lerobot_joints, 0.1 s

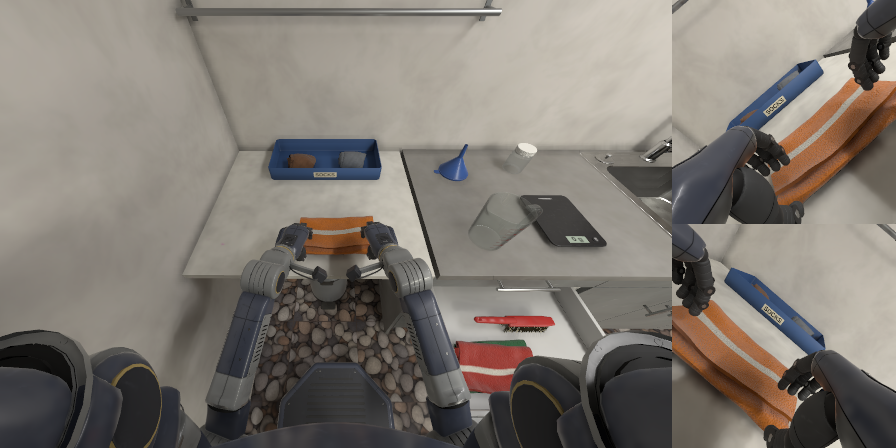R joints 7 -7 -22 116 -6 -52 5, 469 -94 320, 35 8 -93, 92 17 36, 44, tips 15 18 124, 21 77 126, 4 79 125, -13 79 122, -27 81 109. L joints 23 -8 -38 116 -7 -52 2, 464 90 319, 34 -8 -94, -92 17 -35, 45, tips 15 -18 124, 21 -77 125, 4 -78 125, -13 -79 122, -27 -81 109. Torso joints 651. Base. Head 0 52. Camera 107 0 883, 62 0 -79, 0 -100 0
{"right_j1.pos": 6.9, "right_j2.pos": -6.5, "right_j3.pos": -22.4, "right_j4.pos": 115.8, "right_j5.pos": -6.3, "right_j6.pos": -52.0, "right_j7.pos": 4.9, "right_grip.pos": 46, "right_thumb_x.pos": 15.2, "right_thumb_y.pos": 18.1, "right_thumb_z.pos": 124.4, "right_index_x.pos": 21.0, "right_index_y.pos": 76.6, "right_index_z.pos": 125.5, "right_middle_x.pos": 3.8, "right_middle_y.pos": 78.6, "right_middle_z.pos": 125.3, "right_ring_x.pos": -12.7, "right_ring_y.pos": 78.7, "right_ring_z.pos": 122.1, "right_little_x.pos": -27.4, "right_little_y.pos": 80.8, "right_little_z.pos": 109.3, "left_j1.pos": 23.0, "left_j2.pos": -8.3, "left_j3.pos": -37.6, "left_j4.pos": 116.3, "left_j5.pos": -6.6, "left_j6.pos": -52.3, "left_j7.pos": 2.4, "left_grip.pos": 46, "left_thumb_x.pos": 15.0, "left_thumb_y.pos": -18.1, "left_thumb_z.pos": 124.1, "left_index_x.pos": 21.0, "left_index_y.pos": -77.3, "left_index_z.pos": 125.3, "left_middle_x.pos": 4.1, "left_middle_y.pos": -78.2, "left_middle_z.pos": 125.0, "left_ring_x.pos": -12.6, "left_ring_y.pos": -78.8, "left_ring_z.pos": 121.6, "left_little_x.pos": -27.2, "left_little_y.pos": -81.0, "left_little_z.pos": 109.4, "t1.pos": 651.0, "forward.pos": 0.0, "left.pos": 0.0, "turn_left.pos": 0.0, "pan.pos": 0.0, "tilt.pos": 51.9}

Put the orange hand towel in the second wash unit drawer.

{"right_j1.pos": 6.7, "right_j2.pos": -4.1, "right_j3.pos": -22.7, "right_j4.pos": 114.8, "right_j5.pos": -5.2, "right_j6.pos": -56.8, "right_j7.pos": 5.1, "right_grip.pos": 50, "right_thumb_x.pos": 15.2, "right_thumb_y.pos": 15.6, "right_thumb_z.pos": 124.3, "right_index_x.pos": 21.0, "right_index_y.pos": 78.7, "right_index_z.pos": 125.8, "right_middle_x.pos": 3.8, "right_middle_y.pos": 78.6, "right_middle_z.pos": 125.3, "right_ring_x.pos": -12.8, "right_ring_y.pos": 78.5, "right_ring_z.pos": 122.0, "right_little_x.pos": -27.4, "right_little_y.pos": 80.6, "right_little_z.pos": 109.3, "left_j1.pos": 22.9, "left_j2.pos": -5.1, "left_j3.pos": -38.3, "left_j4.pos": 115.1, "left_j5.pos": -5.5, "left_j6.pos": -57.3, "left_j7.pos": 3.7, "left_grip.pos": 50, "left_thumb_x.pos": 14.9, "left_thumb_y.pos": -15.7, "left_thumb_z.pos": 124.1, "left_index_x.pos": 20.8, "left_index_y.pos": -78.8, "left_index_z.pos": 125.2, "left_middle_x.pos": 4.0, "left_middle_y.pos": -78.0, "left_middle_z.pos": 125.0, "left_ring_x.pos": -12.6, "left_ring_y.pos": -78.6, "left_ring_z.pos": 121.6, "left_little_x.pos": -27.2, "left_little_y.pos": -80.9, "left_little_z.pos": 109.4, "t1.pos": 651.0, "forward.pos": 0.2, "left.pos": 0.0, "turn_left.pos": 0.0, "pan.pos": 0.1, "tilt.pos": 51.9}
